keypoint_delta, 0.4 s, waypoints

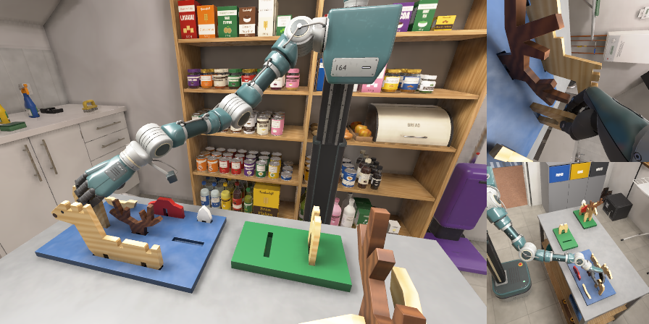R -393 325 482, -74 65 19, -23 2 -97, 8, tips 15 36 124, 21 59 125, 4 58 126, -13 54 122, -28 55 109. Base. Camera 425, 0 41 91, 100 0 0

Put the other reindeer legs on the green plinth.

R529429516489495479497496493t502516494i500493498m500495498r501497498l500500500 B500499500
